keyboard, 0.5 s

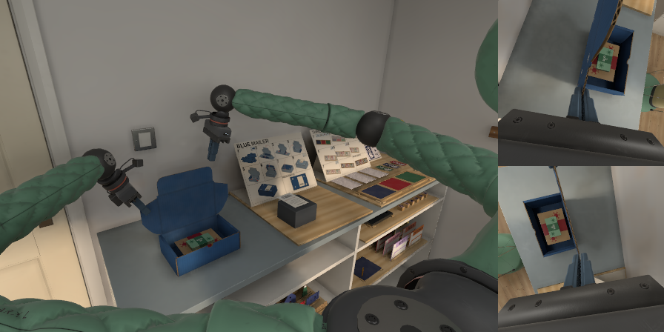R -135 296 905, -25 97 3, -56 -17 81, 3. L -335 427 761, 40 87 31, 61 0 -79, 2. Base. Camera 604, 0 34 94, 100 1 0

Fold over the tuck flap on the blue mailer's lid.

R> a55 f18 s38 i9 l5 x3 L> w1 x2
